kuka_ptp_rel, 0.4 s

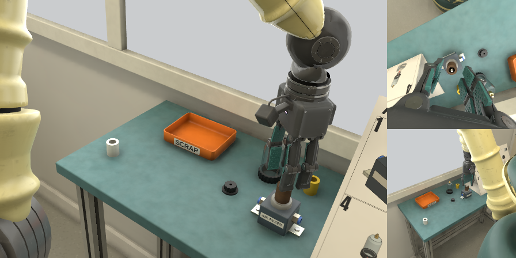R joints 153 -1 -68 129 35 -46 -14, 329 -616 924, 0 0 -100, 98 21 0, 46. Torso joints 459. Camera -218 -425 1353, 84 -4 -54, -2 -100 5

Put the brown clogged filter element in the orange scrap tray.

PTP_REL {A1 -0.10, A2 0.35, A3 0.22, A4 0.06, A5 0.17, A6 0.44, A7 -0.10}
